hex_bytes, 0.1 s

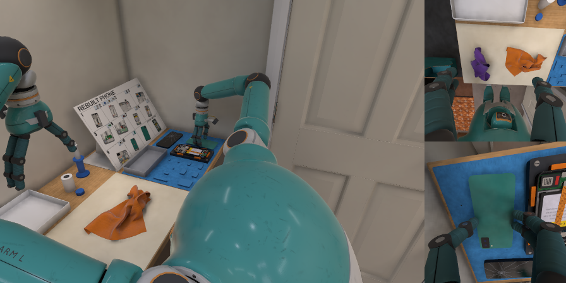R -38 640 1110, 0 100 0, -41 0 -91, 57, tips 0 -38 145, 12 36 146, -12 36 146. L -372 350 491, 0 100 0, 34 0 94, 126, tips 0 75 145, 12 -74 147, -12 -74 147. Base. Camera 664, 1 50 86, 100 -2 0

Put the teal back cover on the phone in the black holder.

8008008008008008009778008477FE8007BC7FF8007BC7FF800800800800800800000800800800800800800800800800800800800
